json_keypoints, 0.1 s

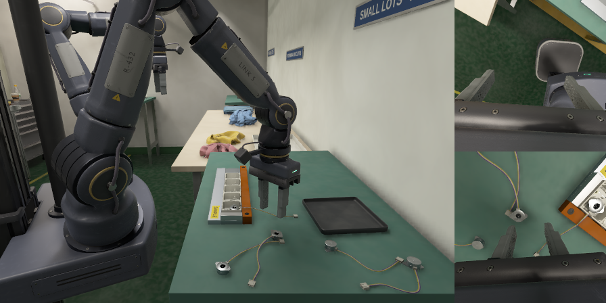R 419 -254 947, 0 0 -100, -27 96 0, 44. L 289 338 1184, 0 0 -100, 0 -100 0, 110. Base. Camera 106 -736 1259, 37 88 -29, 92 -39 -2
{"right": {"points": [418.7, -254.9, 1066.5, 427.5, -285.2, 946.4, 410.2, -223.5, 946.6]}, "left": {"points": [289.7, 338.4, 1303.7, 289.5, 273.2, 1183.8, 289.5, 403.2, 1183.6]}, "base": [0.0, 0.0, 0.000]}

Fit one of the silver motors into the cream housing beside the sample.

{"right": {"points": [416.9, -276.7, 1057.8, 423.3, -308.6, 938.0, 410.3, -245.9, 937.7]}, "left": {"points": [289.6, 338.3, 1303.7, 289.4, 273.2, 1183.8, 289.4, 403.2, 1183.6]}, "base": [0.1, 0.2, 0.001]}
